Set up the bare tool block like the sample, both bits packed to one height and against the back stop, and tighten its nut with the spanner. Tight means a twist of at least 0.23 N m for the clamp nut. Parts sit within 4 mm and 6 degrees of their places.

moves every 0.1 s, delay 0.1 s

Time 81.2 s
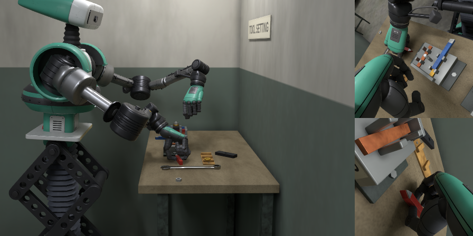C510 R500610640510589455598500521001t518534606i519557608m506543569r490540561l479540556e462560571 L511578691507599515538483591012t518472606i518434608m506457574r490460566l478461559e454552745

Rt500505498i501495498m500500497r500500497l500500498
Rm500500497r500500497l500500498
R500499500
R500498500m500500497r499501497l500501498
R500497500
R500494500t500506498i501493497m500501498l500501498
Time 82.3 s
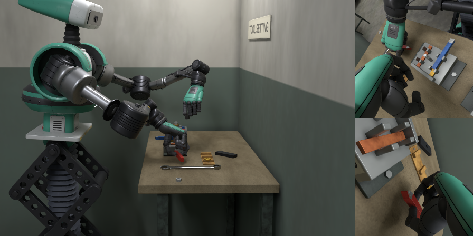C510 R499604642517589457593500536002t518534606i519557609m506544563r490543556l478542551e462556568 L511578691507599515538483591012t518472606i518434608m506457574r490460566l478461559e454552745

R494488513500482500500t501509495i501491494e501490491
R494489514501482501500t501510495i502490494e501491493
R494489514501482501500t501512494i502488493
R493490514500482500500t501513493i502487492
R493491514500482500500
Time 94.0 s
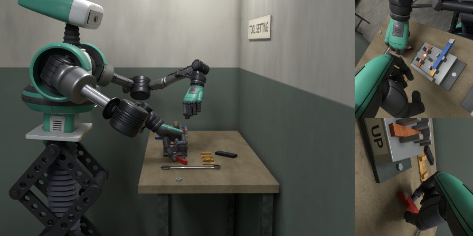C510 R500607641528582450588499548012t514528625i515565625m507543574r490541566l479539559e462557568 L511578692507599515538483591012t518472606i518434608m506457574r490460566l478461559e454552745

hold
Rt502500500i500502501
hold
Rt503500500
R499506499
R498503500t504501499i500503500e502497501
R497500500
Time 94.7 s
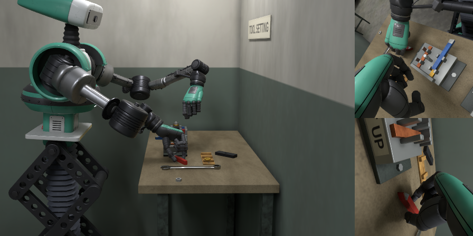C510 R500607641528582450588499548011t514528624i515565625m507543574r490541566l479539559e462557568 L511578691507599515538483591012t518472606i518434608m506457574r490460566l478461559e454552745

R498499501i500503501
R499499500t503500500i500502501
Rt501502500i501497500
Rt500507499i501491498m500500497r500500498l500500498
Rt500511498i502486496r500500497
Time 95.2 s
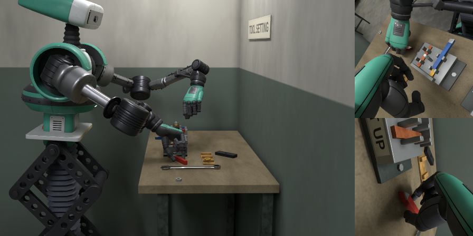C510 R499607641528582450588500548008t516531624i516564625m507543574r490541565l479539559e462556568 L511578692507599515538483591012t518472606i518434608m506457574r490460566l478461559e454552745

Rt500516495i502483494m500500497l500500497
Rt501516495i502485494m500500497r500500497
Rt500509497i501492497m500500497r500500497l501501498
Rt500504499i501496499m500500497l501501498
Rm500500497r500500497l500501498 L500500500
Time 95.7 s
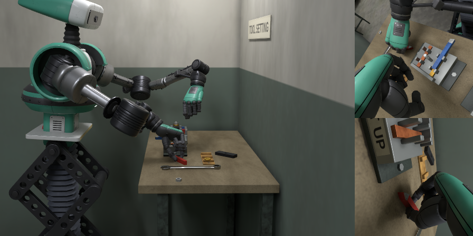C510 R499607641528582450588500548001t516535623i516559624m507544568r490540560l479541554e462556568 L511578692507599515538483591012t518472606i518434608m506457574r490460566l478461559e454552745

Rm500500497l500500498
Rt500506499i500494499m500500497r500501497l500500498
Rm500500497l500500498
Ri501494498r500501498l500501498
Rt500508498i501493498m500501498r499501498
R500499500t501508498l500501499
R500498500r499501499
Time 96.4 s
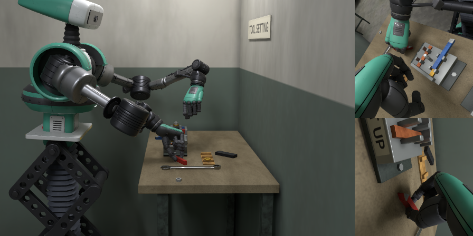C510 R499606641527582450588500548001t516536624i516558625m507544563r490542556l478542551e462556568 L511578691507599515538483591012t518472606i518434608m506457574r490460566l478461559e454552745

R500495500
R500492501t500508498i501491498r500501500
R498489503500495500500
R496486506500488500500
R494484510500484500500t500511497i502488496
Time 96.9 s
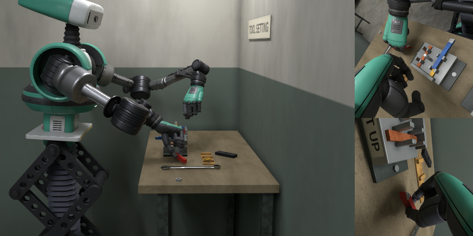C510 R498602642532582452584500555001t516536624i516558625m507545563r490543556l478542551e463554566 L511578692507599515538483591012t518472606i518434608m506457574r490460566l478461559e454552745

R493485513500482500500t501513495i503486494
R493486515500482500500t501516494i503484493
R492488516500482500500t502518493i503483493
R492489517500482500500t502520492i503481492e502489496
R492489517500482500500i503480491e502489496
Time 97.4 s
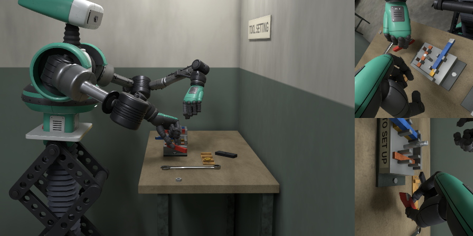C510 R495595651546582465561500579000t516536624i517558625m507545563r490543556l478542551e463549563 L511578692507599515538483591012t518472606i518434608m506457574r490460566l478461559e454552745

R491490517500482500500t502520492e502490496
R491491517500482500500
R492492517501482500500
R492491517501482500500
R492492518500482501500
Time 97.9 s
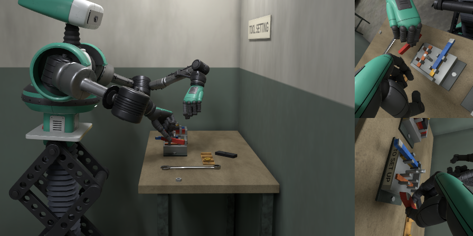C510 R491591660555581482531500595000t516537624i516558625m507545563r490543556l478542551e464545561 L511578691507599515538483591012t518472606i518434608m506457574r490460566l478461559e454552745

R492493518500482501500
R492495518500482500500
R492496517501482500500
R493499515501486500500
R495502511500492500500
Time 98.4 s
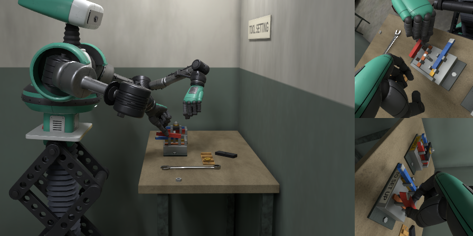C510 R486589670558582500501500600000t516537624i516558625m507545563r490543556l478542551e465542562 L511578692507599515538483591012t518472606i518434608m506457574r490460566l478461559e454552745

R498502506
R499501502500499500500
hold
hold
R499500500501500497500e500499500
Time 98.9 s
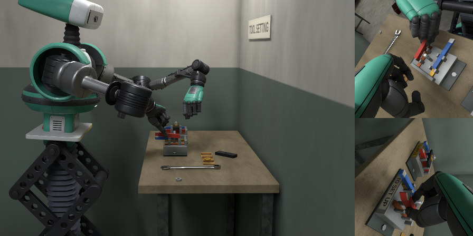C510 R486589672558582501497500600000t516537624i516558625m507545563r490543556l478542551e466542563 L511578691507599515538483591012t518472606i518434608m506457574r490460566l478461559e454552745

R498502500501499493500
R498503500500499494500
R499504500
R499504500
R499504500
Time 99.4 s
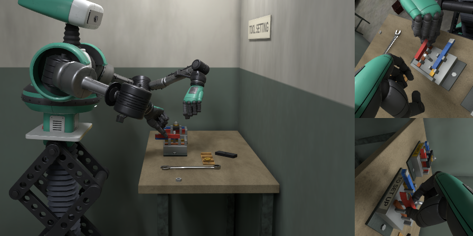C510 R486591672563578502496500600000t516537624i516558625m507545563r490543556l478542551e465543563 L511578692507599515538483591012t518472606i518434608m506457574r490460566l478461559e454552745

R499503500
hold
hold
hold
R500503500
R499507499
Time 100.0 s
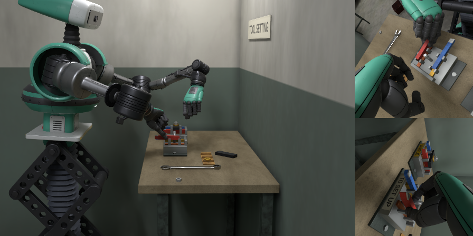C510 R486593672563578502496500600000t516537624i516558625m507545563r490543556l478542551e465544563 L511578692507599515538483591012t518472606i518434608m506457574r490460566l478461559e454552745

R499509499500499500500
R499508499
R499504500
hold
hold
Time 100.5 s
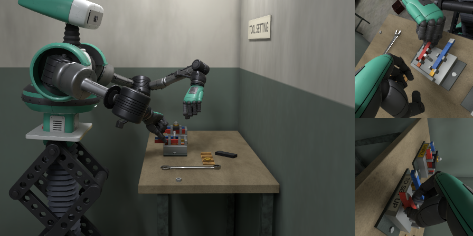C510 R485596672563578503496500600000t516537624i516558625m507545563r490543556l478542551e464546563 L511578692507599515538483591012t518472606i518434608m506457574r490460566l478461559e454552745

R500501500t501511496i501490496
Rt499500500i500499500
Rt500499500i500501500
Rt500498500i500501500
R500499500t500498500i500502500
R500498500t500498500i500502500
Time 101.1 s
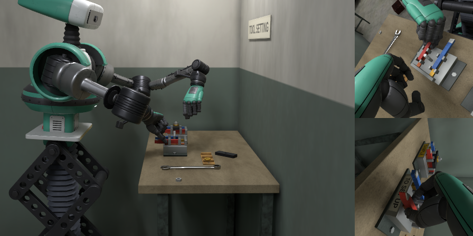C510 R485596672563578503496500600003t516534624i516560625m507545563r490543556l478542551e464546563 L511578691507599515538483591012t518472606i518434608m506457574r490460566l478461559e454552745

R500491500t500491500i500509500m500500503r500499502l501498502
R500483500t500486500i500514500m500499504r500498506l501498503
R499470501i499512500m499499508r500499505l501498506
R496458502500500501500t499492500m499499507
R493451504500501502500m500500506r500500502l500499503e509471504
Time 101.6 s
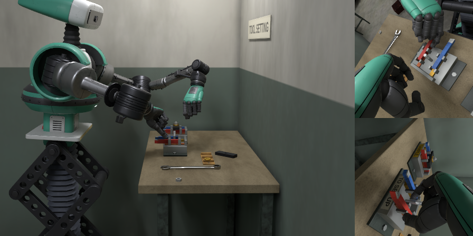C510 R485586672563578503496500600023t516521624i515574625m506543569r490541561l479539556e466540563 L511578691507599515538483591012t518472606i518434608m506457574r490460566l478461559e454552745

R489451506500501502500i500501500r500500502l500500502
R484462508m500500502r500500502l500500502
R481479509499500502500r500500502
R480500509r500500502
R481520509500500501500
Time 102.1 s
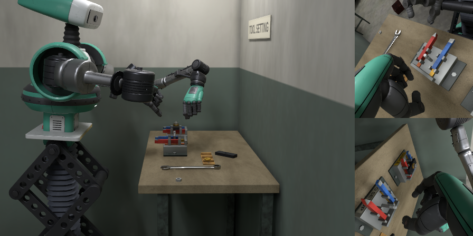C510 R477568676560580502496500600026t515518624i515575625m506543574r490541564l478539559e470532569 L511578692507599515538483591012t518472606i518434608m506457574r490460566l478461559e454551745

R485537507500501501500r500499501
R489547505500501502500r500499501e498526508
R492548503e496525504
R495542502500500501500e495522501
R498530500500500501500
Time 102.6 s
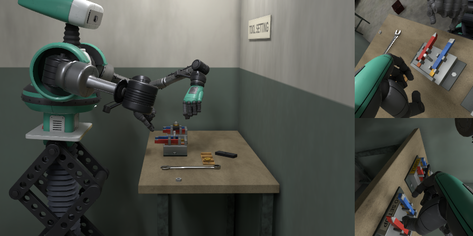C510 R470589678558581501497500600026t515518624i515575625m506543574r490540566l478539559e469545573 L511578691507599515538483591012t518472606i518434608m506457574r490460566l478461559e454552745

R500519500
R504509500
R508502500
R512499500
R513499500
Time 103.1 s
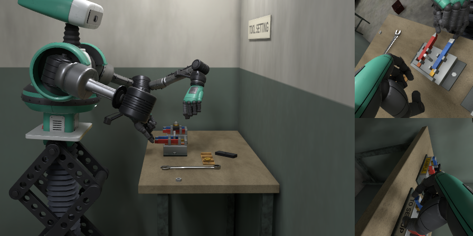C510 R473597679558582501497500600026t515518624i515575625m506543574r490540566l478539559e468547573 L511578692507599515538483591012t518472606i518434608m506457574r490460566l478461559e454552745

R511500500
R509500500
R507499500
R506499500
hold
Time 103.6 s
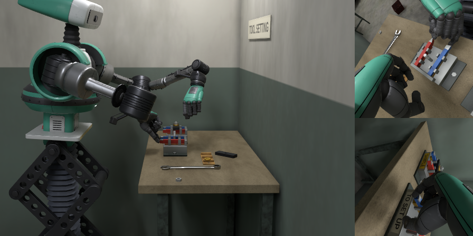C510 R477597679558582501497500600026t515518624i516575625m506543574r490540566l478539559e468545572 L511578692507599515538483591012t518472606i518434608m506457574r490460566l478461559e454552745

Rt500500501
Rt499500501
Ri498501501
Rt499501500i499500500 L501499500500500499500
R501500500i499499500 L500494503498501495500
R500500500 L499489506495500490500
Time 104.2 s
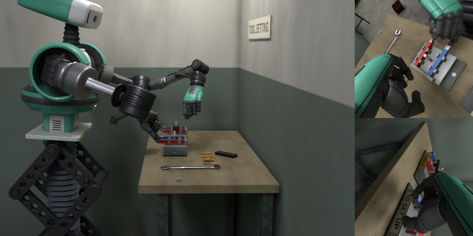C510 R477596679558582502497500600025t516519625i516574625m506543574r490540566l478539559e468545572 L511577692509599515538483591012t518472606i518434608m506457574r490460566l478461559e453552746

R497499500t499501499 L498486509493500486500
R495497500t499501499i499500500 L497486511493500484500
R495491500500500501500 L497486512493500484500
R499483500500501502500 L497486512493500484500
R506472499500505505500l500500501e506482500 L498486513492500484500
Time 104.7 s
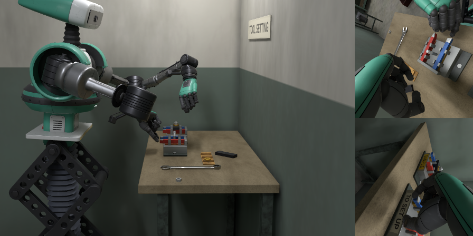C510 R476594679557582501497500600023t515520624i515574625m506543574r490540566l478539559e469544572 L511570696535594504534484593012t518472606i518434608m506457574r490460566l478461559e441553758

R513462497500508508500e507474500 L498488513493500485500
R523458495501510511500 L498493511494500487500
R533459493501511512500 L499498508496500490500
R541465490502511512500 L500500504498500495500
R546472488502511512500
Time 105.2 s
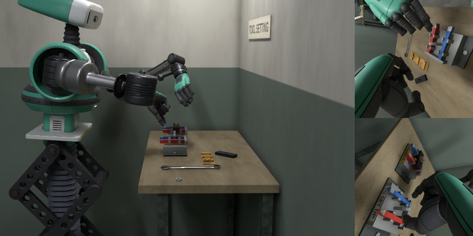C510 R487574676542591494513500599023t515520624i515574625m506543574r490540566l478539560e471532570 L511565702556583495530485594012t518472606i518434608m506457574r490460566l478461559e429553766

R550481487503511512500 L500500500
R551487487503511512500
R552494487504511512500
R552499486504511511500e502500506 L500500500
R552506486504511511500e503502509
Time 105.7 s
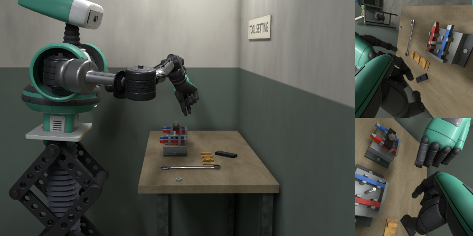C510 R513567670518598494533500594023t515520624i515574625m506543574r490540566l478539560e471530571 L511565702556582495530485594012t518472606i518434608m506457574r490460566l478461559e429553766

R552512486505511510500e504506513
R549521486506511510500
R545527487506511510500
R539536488506511510500
R532541491506511509500
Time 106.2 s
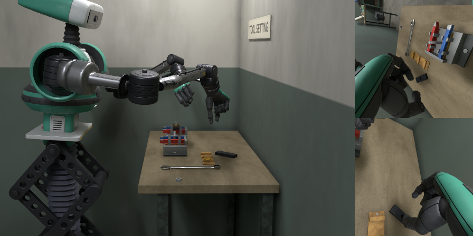C510 R538577663497600501551500586023t515520624i515574625m506543574r490540566l478539560e473536580 L511565702556583495530485594012t518472606i518434608m506457574r490460566l478461559e429553766

R522542493506511508500
R513539495506509507500
R507529497504506504500
R502518499502504502500
R500508500
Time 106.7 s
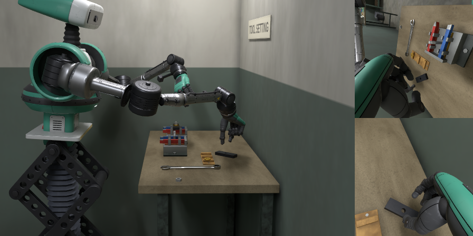C510 R547595661484598512563500577023t515520624i515574625m506543574r490540566l478539560e472545587 L511566702556583495530485594012t518472606i518434608m506457574r490460566l478461559e429553766

hold
hold
hold
R499508500
R499516501
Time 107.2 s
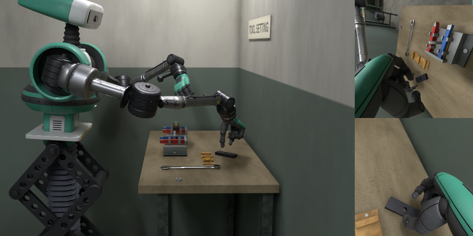C510 R547598661485598513564500577023t515520624i515574625m506543574r490540566l478539560e472546587 L511565702556583495530485594012t518472606i518434608m506457574r490460566l478461559e429553766

R499519501e499505503
R499516501
R500512499
R499509500
R499507500
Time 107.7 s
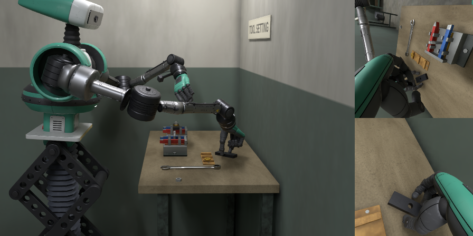C510 R546606662484598513564500577023t515520624i515574625m506543574r490540566l478539560e471548589 L511565702556583495530485594012t518472606i518434608m506457574r490460566l478461559e429553766

R500506500
hold
Ri500501500
Rt500500501
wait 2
R499502499
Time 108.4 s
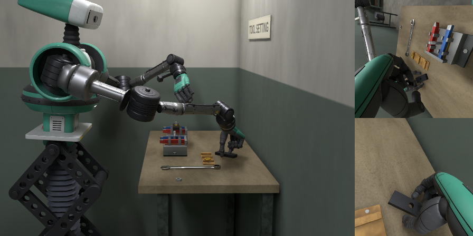C510 R547606662485598513564500576023t516520624i515574625m506543574r490540566l478539560e471549589 L511565702556583495530485594012t518472606i518434608m506457574r490460566l478461559e429553766

R499500499t499499500
hold
Rt499498500
hold
Rt499498500
Rt500502500i500498500
Rt500505500i500496500
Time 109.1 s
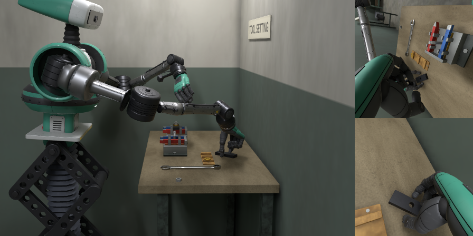C510 R546606661484598513564500577024t515520624i515574625m506543574r490540566l478539560e471549589 L511565702556583495530485594012t518472606i518434608m506457574r490460566l478461559e429553766

Ri500496500
Rt500505500i500496500
Rt500505500i500496500
Rt500505500i500496500
Rt500505500i499500500
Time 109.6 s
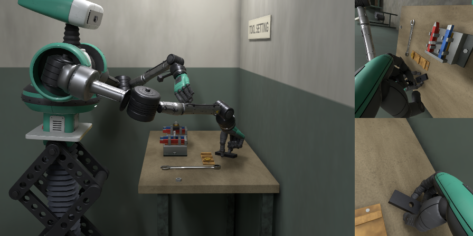C510 R546606661484598513564500577015t515526625i515569626m506543574r490540566l478539560e471549589 L511565702556583495530485594012t518472606i518434608m506457574r490460566l478461559e429553766

Rt500505500i500501500
Rt500505500i500501500
R500500500t500504499i501495499l501500499
Rt500509497i501488498m500500498r500500498l501500498
Rt501515495i502483496m500500497r500500497l501500497
Rt501513496i502486497m500500497r500500497
Rt501508498i501493498m500500497r500500497l501500497
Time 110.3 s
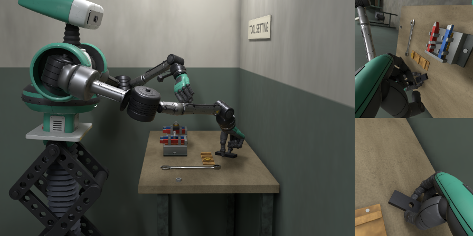C510 R546606661484598513564500577011t515529624i516567625m506543571r490540563l479539557e471549589 L511566702556583495530485594012t518472606i518434608m506457574r490460566l478461559e429553766

Rt500506498i500494498m500500497r500500497
Rm500500497r500500497l500500498
Ri500494499m500500497r500500497l500500498
Ri501494499m500500497
hold
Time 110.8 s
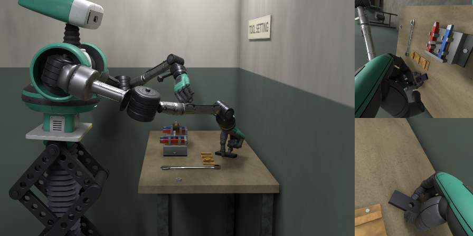C510 R546606661484598513564500577012t515529624i515568625m506543567r490540559l479539554e471549588 L511565702556583495530485594012t518472606i518434608m506457574r490460566l478461559e429553766

Rm500501498r500501499l500501499
hold
hold
Rt501507499r499501499l500501499
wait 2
R499499500
R499497500
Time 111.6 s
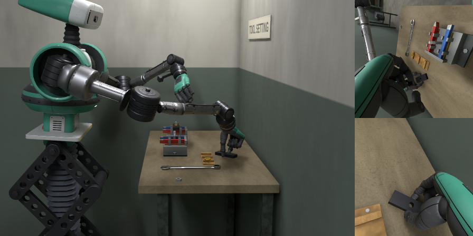C510 R546606661484598513564500577012t515529624i515568625m506544565r490541558l478541552e471549588 L511566702556583495530485594012t518472606i518434608m506457574r490460566l478461559e429553766

R500495500
R499491501501501500500t501508498i501493499r500501499
R493485503500506500500t501509497i501491498m500501499
R484479505500511500500t501511497i501489497l500501499
R473476509500515500500t501512497i501487497m500501499r500501499
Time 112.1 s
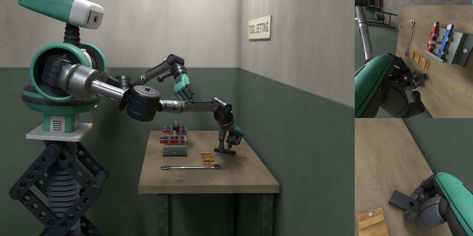C510 R543600663486598514571500571012t515530624i515568625m506545564r490542557l478541552e471547582 L511566702556583495530486594012t518472606i518434608m506457574r490460566l478461559e429553766

R464477512500517500500t501513496i502486496m500500499
R460478514501518500500t502515496i503485496
R459479515501519501500e497490485
R459480516500519501500e499493493
R458481516500519501500e502495501
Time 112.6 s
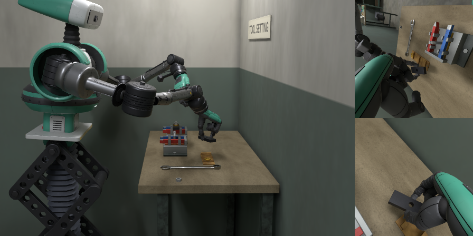C510 R523589669492598519590499544012t516530624i516567625m506545563r490543556l478542551e469542571 L511565702556583495530486594012t518472606i518434608m506457574r490460566l478461559e429553766

R457484516500519501500e503498507
R458484516500519500500e505499513
R458486516500519500500e506500519
R459490515500518501500e507502524
R468494512500513501500e505502522
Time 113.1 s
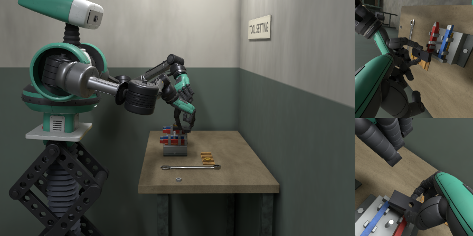C510 R501582677499598521599499510012t516530624i516567625m506545563r490543556l478542551e471542578 L511565702556583495530485594012t518472606i518434608m506457574r490460566l478461559e429553766

R478500509499508501500e503503517
R488501505499504501500
hold
hold
hold
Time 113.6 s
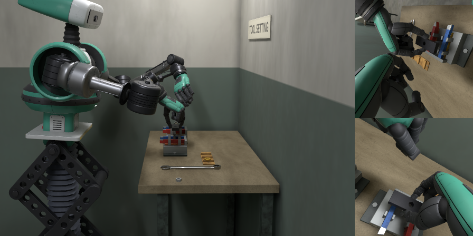C510 R495583679500598521600500503012t516530624i516567625m506545563r490543556l478542551e472543583 L511566702556583495530485594012t518472606i518434608m506457574r490460566l478461559e429553766

R498502499
R497505498500501500500
R498504499
hold
R500499500
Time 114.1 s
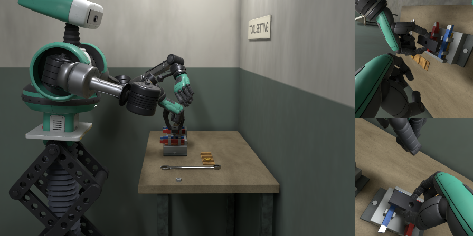C510 R494584679500598521600500502012t516530624i516567625m506545563r490543556l478542551e472544582 L511566702556583495530485594012t518472606i518434608m506457574r490460566l478461559e429553766

hold
hold
R499500500
R499502499
R499503499
R500503500
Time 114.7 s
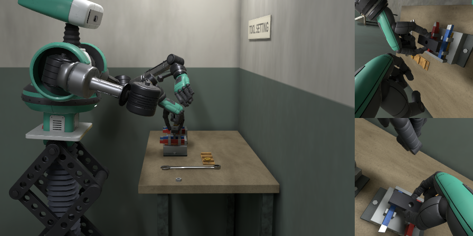C510 R494585678500598521600500502012t516530624i516567625m506545563r490543556l478542551e472544582 L511566702556583495530485594012t518472606i518434608m506457574r490460566l478461559e429553766

R500502500
hold
hold
hold
R499503500
